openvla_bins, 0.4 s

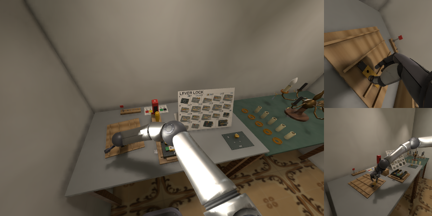R -238 222 712, 11 71 70, -40 -61 68, 14, tips 12 21 105, 12 59 106, 5 37 63, -8 33 55. Base. Camera 1509, 0 -73 -68

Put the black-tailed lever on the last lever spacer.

128 135 135 128 128 128 44 128 128 128 128 128 128 128 128 128 128 128 128 128 128 128
